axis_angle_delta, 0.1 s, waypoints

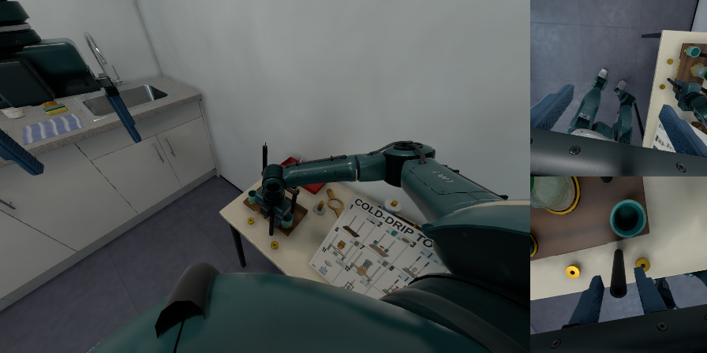R 420 -155 113, 0 0 -100, -86 -52 0, 40. L 389 152 514, 0 0 -100, 33 -94 0, 110. Base. Head -18 45. Camera 107 -26 665, 67 -22 -71, -32 -95 0

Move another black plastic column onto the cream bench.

right position: 2.2 0.3 7.0; rotation: -0.36 0.32 0.87 0.7
left position: 0.0 0.0 0.0; rotation: -0.12 0.12 -0.99 0.2
base: 0.0 0.0 0.0
head: -0.9 -0.7
